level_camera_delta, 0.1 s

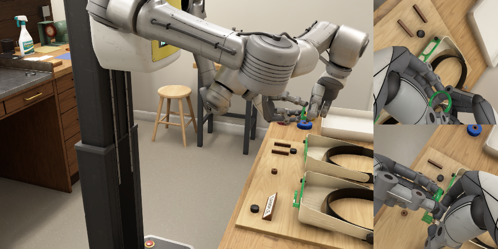R 343 413 962, -40 83 -40, 21 50 84, 1, tips 18 39 123, 19 65 124, 7 47 80, -11 43 71. L 330 395 999, 96 6 -28, -7 -90 -43, 29, tips 14 -25 134, 26 -70 135, 7 -70 135, -11 -47 60. Base. Camera 1466, 0 40 91, 100 0 0

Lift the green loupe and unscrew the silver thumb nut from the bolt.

R500500501524503493499t500504499i501494498m500500499r500500498 L498516504443493517485t499469490i496520493m500512496r500500500 B500500500
